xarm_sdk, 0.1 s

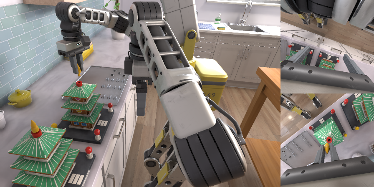R 451 30 1196, 0 -1 -100, 46 89 -1, 17. L 200 260 1233, 0 0 -100, 0 100 0, 110. Base. Camera 206 669 1516, -1 -84 -55, -100 -2 4
right.set_servo_cartesian([450.9, 29.7, 1196.3, -179.6, 0.0, 152.4])
right.set_gripper_position(132)
left.set_servo_cartesian([199.7, 259.6, 1232.5, -179.9, 0.1, -179.9])
left.set_gripper_position(850)
base.move(0.0, 0.0, 0.0)

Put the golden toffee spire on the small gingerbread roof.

right.set_servo_cartesian([452.8, 37.4, 1181.3, -179.9, 0.1, 152.5])
right.set_gripper_position(115)
left.set_servo_cartesian([199.7, 259.1, 1232.7, -179.9, 0.2, -179.9])
